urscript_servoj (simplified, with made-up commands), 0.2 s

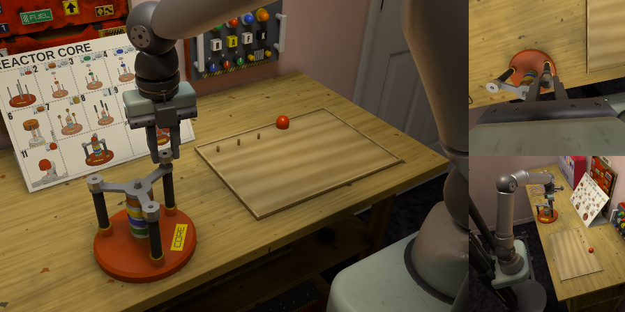R joints -55 23 -15 97 6 61 47, 410 355 1024, 0 0 -100, -15 -99 0, 25. Torso joints 501. Base. Camera -211 582 1479, 70 -42 -58, -51 -86 1
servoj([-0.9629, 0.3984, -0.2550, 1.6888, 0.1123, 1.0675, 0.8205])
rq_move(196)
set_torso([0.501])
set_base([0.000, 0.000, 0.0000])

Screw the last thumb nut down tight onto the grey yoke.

servoj([-0.9617, 0.4041, -0.2535, 1.6952, 0.1139, 1.0558, 0.8193])
rq_move(224)
